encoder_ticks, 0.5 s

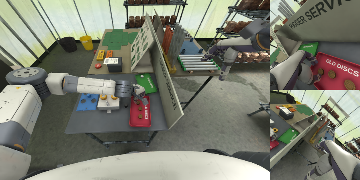R joints 98 89 -63 133 -92 89 -137, 398 -344 311, 0 0 -100, 100 0 0, 96, tips 15 -12 123, 21 106 124, 4 106 125, -13 107 122, -28 104 102. L joints 81 21 -102 114 42 -60 65, 448 -64 42, 0 0 -100, -74 67 0, 37, tips 15 -21 125, 24 -72 125, 7 -73 126, -10 -40 62, -22 -40 55. Torso joints 632. Base. Head -6 52. Camera 124 -7 556, 61 -6 -79, -10 -99 0
3159,3061,1333,3556,1003,3057,493,96,15,-12,123,21,106,124,4,106,125,-13,107,122,-28,104,102,2971,2292,889,3350,2531,1363,2786,37,15,-21,125,24,-72,125,7,-73,126,-10,-40,62,-22,-40,55,632,0,0,2048,1981,2641

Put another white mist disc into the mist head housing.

3157,3062,1332,3557,1002,3055,493,96,15,-12,123,21,106,124,4,106,125,-13,107,122,-28,104,102,3028,2208,912,3062,2755,1489,2526,36,15,-21,125,24,-72,126,7,-72,126,-10,-40,66,-21,-39,60,633,0,0,2048,1982,2641
